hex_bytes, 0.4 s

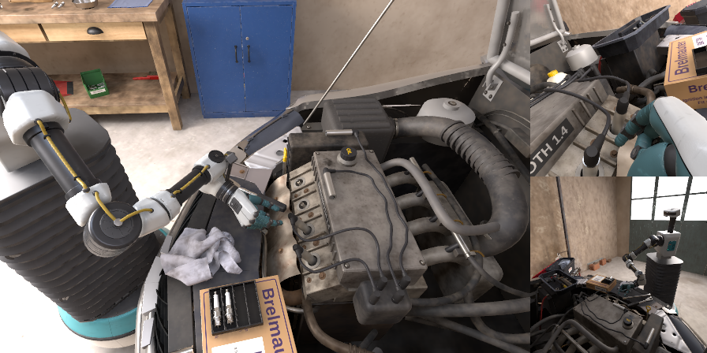R 31 673 510, 88 47 9, 15 -10 -98, 23, tips 15 20 124, 15 73 125, 7 43 74, -10 40 66, -21 39 59. Camera 1454, 0 71 70, 100 0 0

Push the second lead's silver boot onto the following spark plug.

8BD7327577FB600500C2E800800800800800800800800800800800800800800800
